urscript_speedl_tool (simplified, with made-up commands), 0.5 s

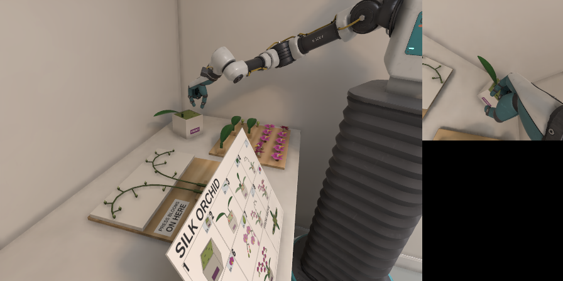R -51 332 967, 1 100 6, -86 -2 50, 13, tips 15 27 124, 15 67 125, 6 43 74, -10 40 66, -21 39 60. Base. Camera 1333, 1 46 89, 100 -2 0

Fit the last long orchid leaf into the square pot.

speedl(in_tool([0.018, -0.121, 0.025, 0.00, -0.05, -0.17]), a=5)
rq_move(219)
set_thumb([0.000, 0.000, 0.000])
set_index([0.000, 0.000, 0.000])
set_middle([0.000, 0.000, 0.000])
set_ring([0.000, 0.000, 0.000])
set_little([0.000, 0.000, 0.000])
set_base([0.000, 0.000, 0.000])
